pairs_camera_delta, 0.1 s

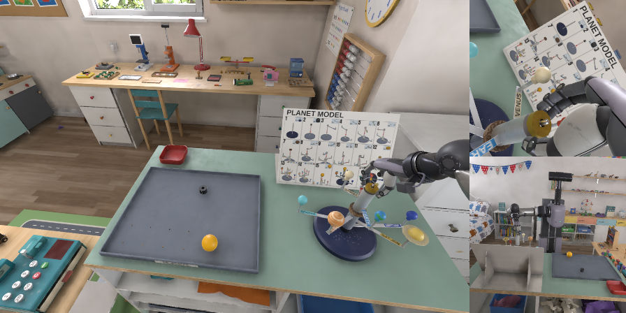R 358 80 537, 0 76 65, -22 -63 74, 31, tips 12 17 104, 20 61 106, 5 61 106, -8 34 48. Base. Head -8 41. Camera 1444, 0 -76 -65

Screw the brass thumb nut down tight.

position x=+0 y=-1 z=+1 rotation rx=+0.4 ry=-25.3 rz=-21.9 grip=+3 thumb thumb_x=+1 thumb_y=-1 thumb_z=+0 index index_x=+0 index_y=+2 index_z=+0 middle middle_x=+0 middle_y=+2 middle_z=+0 ring ring_x=+0 ring_y=+0 ring_z=+5 | base forward=+0 left=+0 turn_left=+0.0
